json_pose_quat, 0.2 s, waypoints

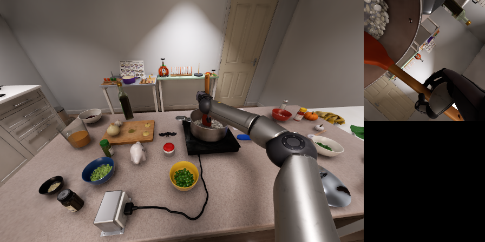R 760 -218 1179, 67 -72 -18, 73 68 -1, 7, tips 12 25 90, 15 52 91, 5 38 53, -8 37 47. Base. Head -6 35. Camera 139 -10 1465, 81 -8 -58, -10 -99 0
{"arm": {"position": [0.760, -0.218, 1.179], "rotation": [0.587, 0.304, 0.705, -0.258], "gripper": 0.007, "thumb": [0.012, 0.025, 0.090], "index": [0.015, 0.052, 0.091], "middle": [0.005, 0.038, 0.053], "ring": [-0.008, 0.037, 0.047]}, "base": [0.000, 0.000, 0.000], "head": [-0.100, 0.617]}

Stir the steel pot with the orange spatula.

{"arm": {"position": [0.731, -0.183, 1.180], "rotation": [0.587, 0.304, 0.705, -0.257], "gripper": 0.000, "thumb": [0.015, 0.048, 0.077], "index": [0.020, 0.029, 0.073]}}
